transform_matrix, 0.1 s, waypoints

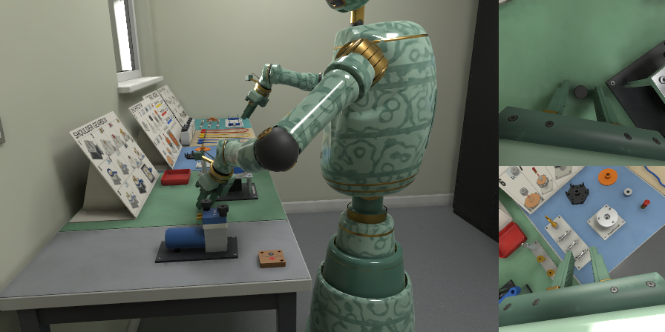R 476 -343 1028, 56 -14 -82, -24 -97 0, 27. L 493 170 837, 48 -27 -84, -50 -87 -1, 40. Base. Camera 115 1210 1268, 21 -94 -28, -98 -21 -3
right matrix: 0.794 -0.237 0.559 0.476 -0.194 -0.972 -0.136 -0.343 0.576 0.000 -0.818 1.028; gripper: 0.027
left matrix: 0.723 -0.498 0.479 0.493 -0.419 -0.867 -0.269 0.170 0.549 -0.006 -0.836 0.837; gripper: 0.040
base: 0.000 0.000 0.000

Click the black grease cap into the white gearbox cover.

right matrix: 0.794 -0.237 0.559 0.477 -0.194 -0.971 -0.136 -0.343 0.576 0.000 -0.818 1.028
left matrix: 0.730 -0.496 0.470 0.494 -0.416 -0.868 -0.271 0.170 0.543 0.002 -0.840 0.837; gripper: 0.000
